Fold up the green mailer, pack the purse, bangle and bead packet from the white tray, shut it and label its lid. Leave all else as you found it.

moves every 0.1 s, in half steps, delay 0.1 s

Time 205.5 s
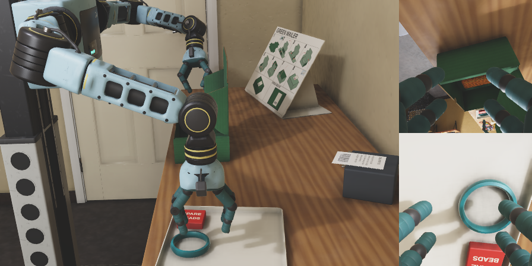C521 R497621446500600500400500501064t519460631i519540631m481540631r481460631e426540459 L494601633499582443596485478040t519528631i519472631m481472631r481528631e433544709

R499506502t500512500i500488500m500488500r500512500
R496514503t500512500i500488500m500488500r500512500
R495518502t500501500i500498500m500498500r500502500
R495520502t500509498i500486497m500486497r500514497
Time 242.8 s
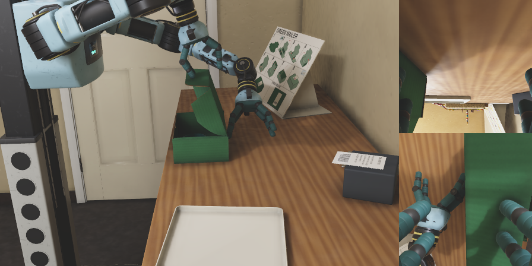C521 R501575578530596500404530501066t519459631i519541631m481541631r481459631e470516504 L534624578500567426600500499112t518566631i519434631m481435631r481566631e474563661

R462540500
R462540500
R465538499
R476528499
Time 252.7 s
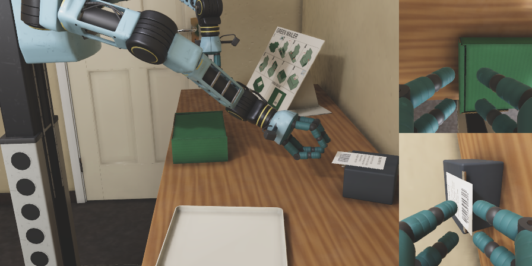C521 R569612511582541460464591518014t519485631i519515631m481515631r481485631e472540505 L507590612500600491500491400021t518518631i519482631m481482631r481518631e469518682

R521522494e493542528
R528526489
R526522488
R524512487
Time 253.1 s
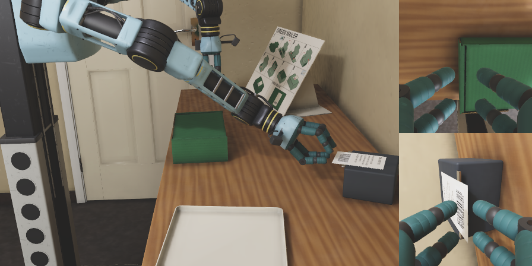C521 R573615510582541460463591518014t519485631i519515631m481515631r481485631e471545508 L507590612500600491500491400021t518518631i519482631m481482631r481518631e469518682

R523504489
R520498490
R518496491
R510496494
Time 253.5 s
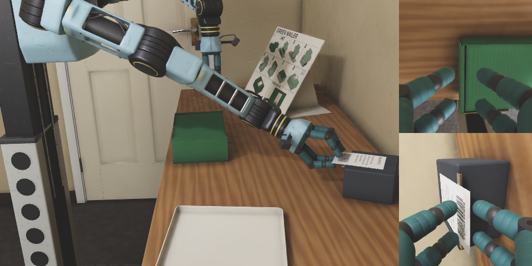C521 R577617508582541460463591518014t519485631i519515631m481515631r481485631e471550515 L507590612500600491500491400021t518518631i519482631m481482631r481518631e469518682

hold
hold
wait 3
Rt500504500i500496500m500495500r500505500
hold
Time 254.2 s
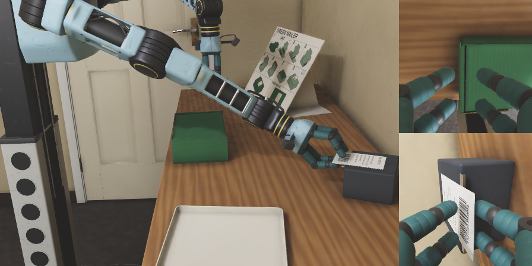C521 R579617508582541460464591518014t519485631i519515631m481515631r481485631e471552518 L507590612500600491500491400021t518518631i519482631m481482631r481518631e469518682

Rt500504500m500495500r500505500
Rt500504500i500496500m500495500r500505500
Rt500504500i500496500m500495500r500505500
Rt500504500i500496500m500495500r500505500
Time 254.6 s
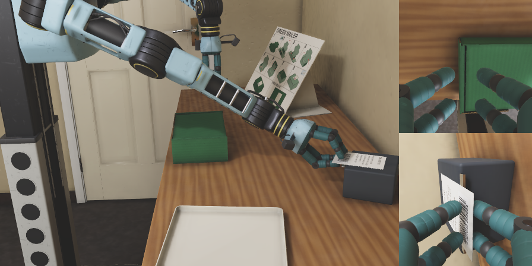C521 R579617508582541460464591518006t519489631i519511631m481511631r481490631e471552518 L507590612500600491500491400021t518518631i519482631m481482631r481518631e469518682

Rt500504500i500496500m500496500r500504500
Rt500500501i500496500r500500499
Rt500502499i500497499m500495498r500505498
Rt500505497i500493496m500491495r500511495
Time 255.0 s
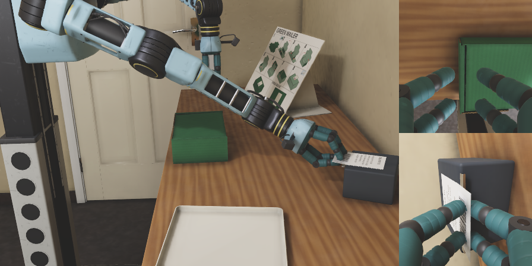C521 R579616508582541460464591518000t519493631i519508631m481508632r481492632e471552518 L507590612500600491500491400021t518518631i519482631m481482631r481518631e469518682

Rt500509495i500489494m500487493r500516493
Rt500508496r500514493
hold
hold
R496492500
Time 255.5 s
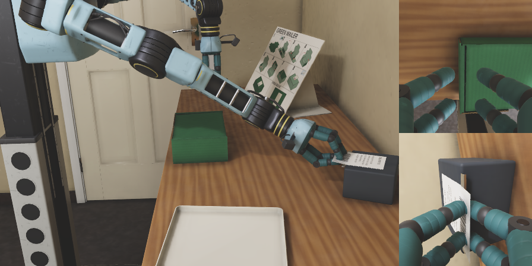C521 R579616508582540460464591518000t519494630i519506630m481506631r481494631e471552518 L507590612500600491500491400021t518518631i519482631m481482631r481518631e469518682

R496486500
R493476501
R488470503
R482458505
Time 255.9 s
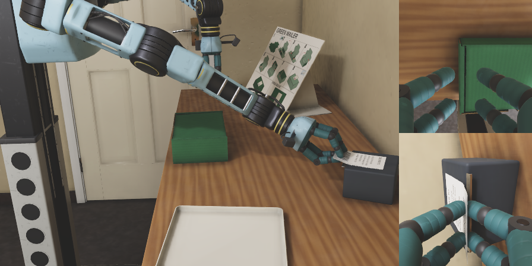C521 R579614508582541460464591518000t519494630i519506630m481506631r481494631e471550516 L507590612500600491500491400021t518518631i519482631m481482631r481518631e469518682

R481446506
R479434507
R474426512
R464422518500498500500e499434448
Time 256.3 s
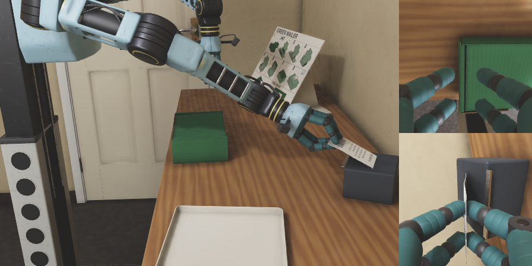C521 R576605509582541460464591518000t519494630i519506630m481506631r481494631e472541506 L507590612500600491500491400021t518518631i519482631m481482631r481518631e469518682

R453426528499494502500
R439436539501492503500
R428448552500490504500
R421458557500490504500
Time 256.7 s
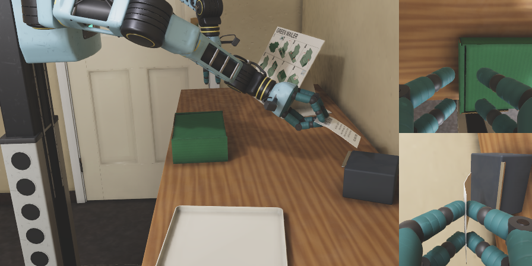C521 R567593515583542463462591517000t519494630i519506630m481506631r481494631e471530496 L507590612500600491500491400021t518518631i519482631m481482631r481518631e469518682

R419468561500488504500
R417478562502488505500
R416484564502488505500
R415492565502488505500
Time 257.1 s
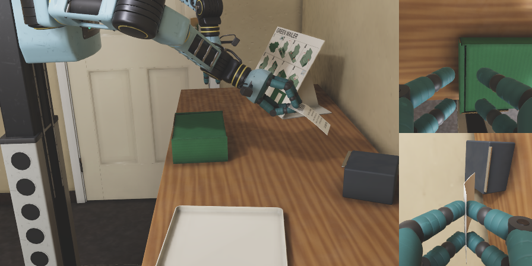C521 R553588526584544469458590515000t519494630i519506630m481506631r481494631e468525490 L507590612500600491500491400021t518518631i519482631m481482631r481518631e469518682

R415496565502486505500e500492500
R415500565501486507500e503492504
R415500565499486506500e506494510
R415500565499488506500
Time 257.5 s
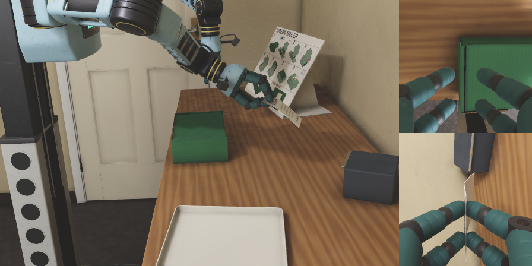C521 R539587537585548477454588512000t519494630i519506630m481506631r481494631e467523488 L507590612500600491500491400021t518518631i519482631m481482631r481518631e469518682

R415498565502488505500
R413500564502488505500
R412500566502486505500
R414500567502486505500
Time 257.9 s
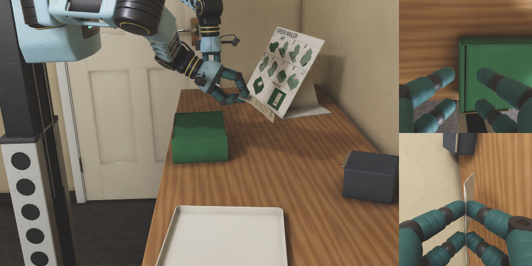C521 R526587548585550483451587509000t519494630i519506630m481506631r481494631e468523491 L507590612500600491500491400021t518518631i519482631m481482631r481518631e469518682

R415500565502486505500
R416502564500488504500
R416504564499488506500e521514548
R417506562501488507500e519516556
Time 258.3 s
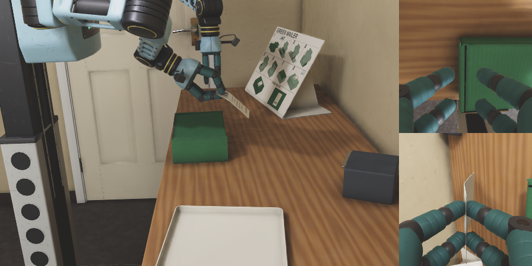C521 R509587561584553491447585505000t519494630i519506630m481506631r481494631e471526496 L507590612500600491500491400021t518518631i519482631m481482631r481518631e469518682

R418506563502488505500
R419508561502488505500
R424508556500488504500
R446504538
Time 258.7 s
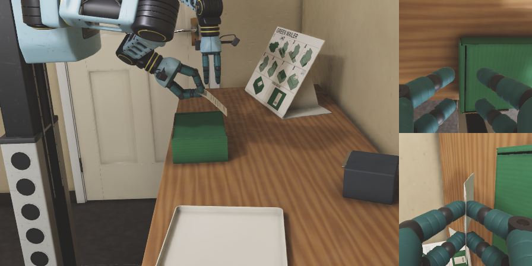C521 R495589572583556497444583502000t519494630i519506630m481506631r481494631e475529507 L507590612500600491500491400021t518518631i519482631m481482631r481518631e469518682

R472502520
R491500505502498501500
hold
hold
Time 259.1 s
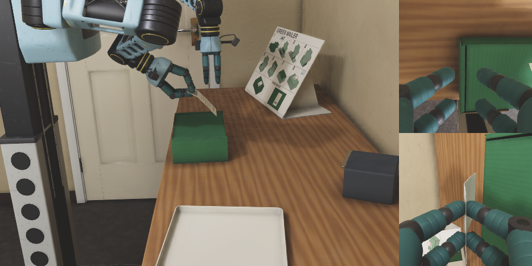C521 R490589577582557500443582500000t519494630i519506630m481506631r481494631e476532512 L507590613500600491500491400021t518518631i519482631m481482631r481518631e469518682

R496520498499500493500
R492542498500500487500 L497502492
R487558500500500482500 L494514453504500500500
R485558499500500482500 L492528407506500501500
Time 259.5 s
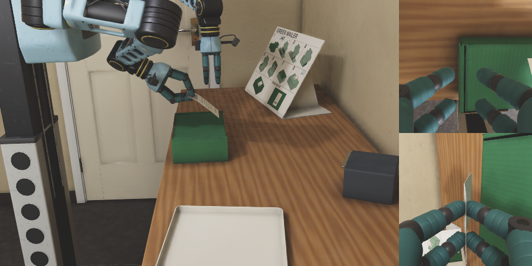C521 R489594576585553500447585500000t519494630i519506630m481506631r481494631e476534514 L507591612500600491500491400021t518518631i519482631m481482631r481518631e469518681

R484550497500500487500 L489538372509500500500
R485542495 L488542361509500500500
R484534497502500501500 L486546364510500498500
R482530500 L486550378507500499500
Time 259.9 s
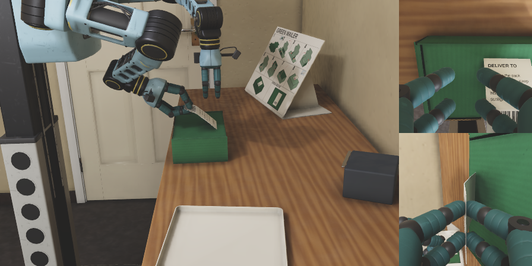C521 R487602576589547500453589500000t519494630i519506630m481506631r481494631e475541519 L506598591499600497500497400021t518518631i519482631m481482631r481518631e478522664

R482528500501500507500 L488560414505500498500
R482528500500500509500 L492568452
R484528501500500513500 L495562482
R486526502499500515500 L497548496
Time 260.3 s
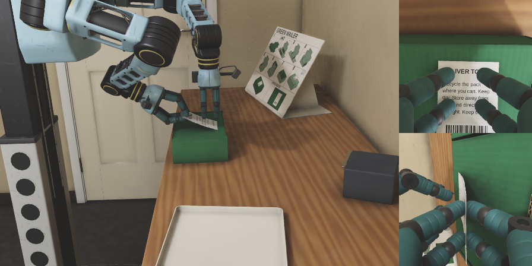C521 R484608576587550500450587501000t519494630i519506630m481506631r481494631e474545520 L504609576499600501500501400021t518518631i519482631m481482631r481518631e481528645

R490518502 L499534502
R496508500499500506500 L499526502
L497516501
L497512501
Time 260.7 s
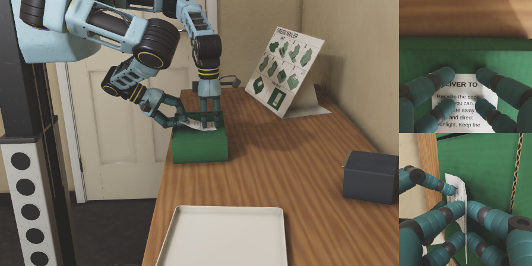C521 R483611576583555500445583500000t519494630i519506630m481506631r481494631e473546519 L504614576500600500500500400020t518518631i519482631m481482631r481518631e480532644

R497500501
hold
Lt501501500m500501500
Rt500505498i500492496m500492496r500510495
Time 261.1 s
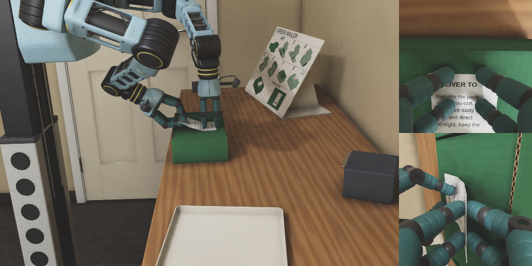C521 R483611576583556500444583500000t519494630i519506630m481506631r481494631e473546519 L504614576501600500500500400020t518517631i519481631m481481631r481518631e480532644

R500496500t500502500i500497499m500497499r500504499 Li500501501
R500494500t500499500i500501500m500501500r500499500 Lt501501501
R503492499t500497500i500503500m500503500r500497500 Lt500499500i500503500m500505499r500496499
R504492500t500495500i500505500m500505500r500495500 Lt500494498i500509497m500510496r500490496
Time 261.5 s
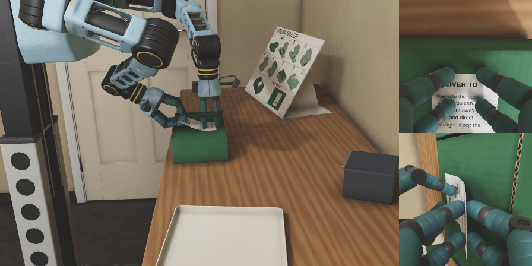C521 R483611576583556500444583500000t519493631i519507630m481507631r481493631e473546519 L504614576501600500500500400020t519518631i519482631m481482631r481518631e480532643

R504494500t500482500i500518500m500519500r500482500 Lt500491497i500514495m500515495r500485495
R504494500t500472501i500528501m500535499r500472500 Lt500493498i500511496m500510496r500490496
R502492501t500475500i500526500m500538496r500474499 Lt500497500i500504499m500502499r500497499
R502492501i500517500m500532495r500483499 Lt500507503i500490504m500489504r500511504
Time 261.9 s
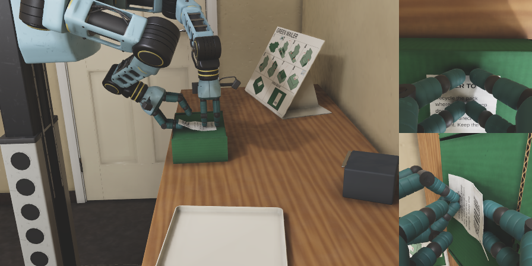C521 R484610576583556500444583500040t519471632i519527631m481529631r481473632e473545518 L504615576500600500500500400002t518510628i519493627m481493627r481507627e480532643

R499492502m500525495 Lt500511504m500489504
R499494502i500506500m500523496 Lt500512505i500489504
R502496501i500505500m500521497 Lt500511504i500490503m500492502r500507502
R502496501i500502500m500519498 Lt500511504i500491503m500493502r500507502
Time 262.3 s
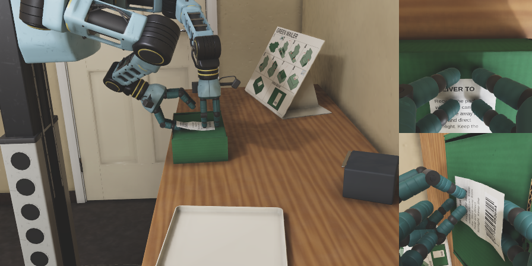C521 R485608576583555499445583501061t519461631i519538631m481541628r481462631e474544518 L504614576501600500500500400012t518514630i519486630m481486630r481515630e480532644

R503496499m500517499 Li500491503m500493502
R503496499m500515500 Lt500511503
R503496499m500513501 Lt500511503i500492502r500504501
R503496499m500510501 Lm500496501
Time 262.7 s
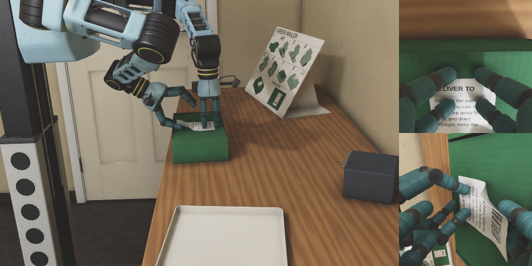C521 R485606576583555500445583501062t519461631i519540631m481546628r481462631e474543517 L504614576501600500500500400018t519517631i519483631m481482631r481519631e480532644

R503498499i500499500m500508502 Lt500510502i500492502
R504498500m500505502 Lr500502501
R504496500m500503502 Lt500510502r500501501
R506496501m500501501 Lm500498501
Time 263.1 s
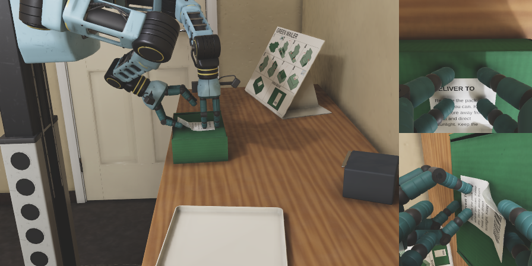C521 R486606576583556500444583500062t519461631i519539631m481548630r481462631e474542517 L504614576501600500500500400021t519519631i519482631m481480631r481520631e480532644

R504496500m500499501
R504496500m500496500 Lt500507502i500494502r500501500
R504496500m500492500 Lt500506502i500495502m500499501r500501500
Rm500492499 Lr500499500
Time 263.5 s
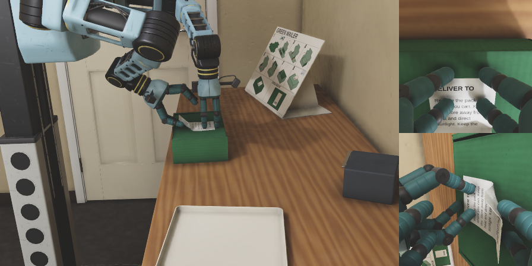C521 R487605576583556500444583500061t519461631i519539631m481547632r481462631e474542516 L504614576501600500500500400023t519520631i519481631m481480632r481520632e480532644

R496498500m500493499 Lt500505502m500500501
R489498499m500496500 Li500495501m500500499
R483498498 Lt500504501m500501499
R480498499m500498500 Li500496501
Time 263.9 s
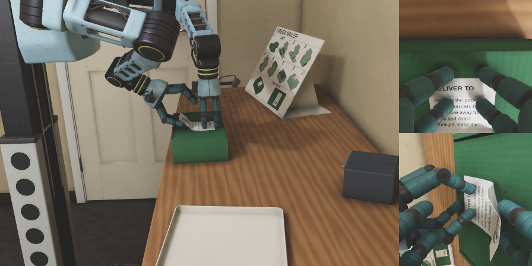C521 R486605576583556500444583500062t519461631i519539631m481541631r481462631e474542517 L504614576501600500500500400023t519520632i519481632m481480632r481519632e480532644

R482500500 Lt500504501m500501500
R482500500m500499500 Lm500501500r500499499
R483500498 Lt500503501i500497501
R485500499
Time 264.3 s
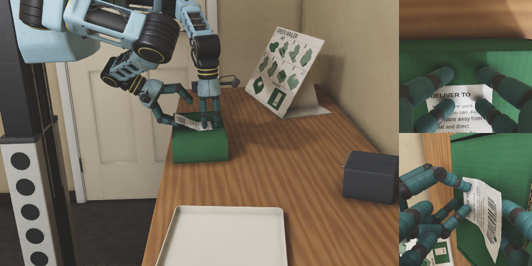C521 R483604576583556500444583500062t519461631i519539631m481539631r481462631e474543517 L504614576501600500500500400023t519520632i519481631m481481631r481518631e480532644

R489500499
Lt500502501
Rm500501499 Li500498501
hold
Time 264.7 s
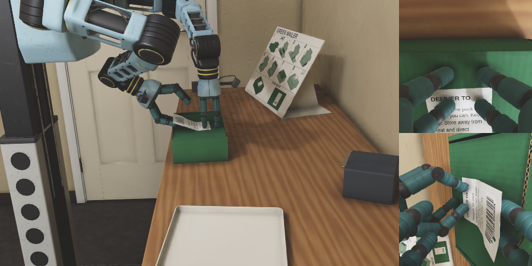C521 R481604576583555499445583500062t519461631i519539631m481538632r481462631e474544518 L504614576501600500500500400023t519520631i519481631m481482631r481517631e480532644

Lt500501501m500501500
Li500499501
Rm500501500
hold
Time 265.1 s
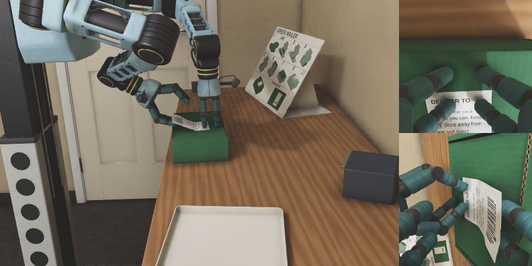C521 R481604576583556500444583500062t519461631i519539631m481539631r481462631e474544518 L504614576501600500500500400023t519519632i519480631m481482631r481517631e480532644

L498510504t499500500i500500501
L496504503501500498500
L497496501501500494500
R504500502 L499490502500500491500t500499500i500500501
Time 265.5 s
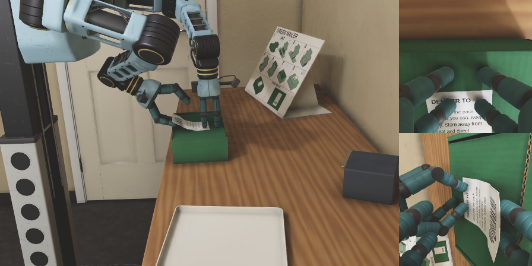C521 R481604576583556500444583500062t519461631i519539631m481539631r481462631e474544518 L504614576502600500500500400023t518520632i519481632m481483631r481517631e480532644

R506500501 L504484502501500489500i500501500m500499500
R509498500 L506484501500500487500i500501499
R511498501 L508490502500500487500t500499500i500501499
R513500500 L511494501501500489500
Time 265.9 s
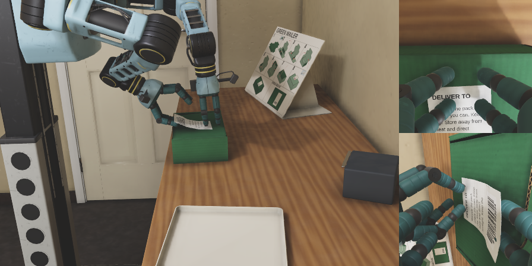C521 R483604576583556500444583500062t519461631i519539631m481539631r481462631e474543518 L505612576510600500500500400021t518519632i519482632m481482631r481517631e481529645

R515502501 L511498501501500494500
R515500501m500500501 L509500500500500496500
R513500500
R511500501
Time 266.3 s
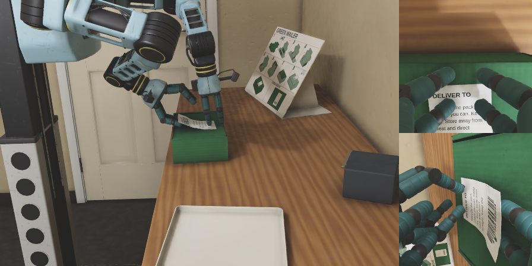C521 R486605576583556500444583500062t519461631i519539631m481539631r481462631e474542517 L507612576514599500500500400020t518518632i519482631m481482631r481517631e481529645

R509500500
hold
hold
hold
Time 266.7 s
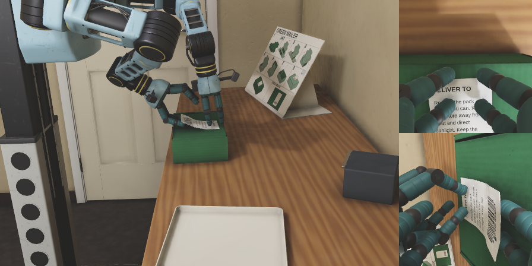C521 R487605576583556500444583500062t519461631i519539631m481539632r481462631e474541516 L507612576514599500500500400020t518518632i519482631m481482631r481517631e481529645

Rm500500499 L497506501
L497512501e500500496
Re503492504 L497514501
L499514502
L497512501
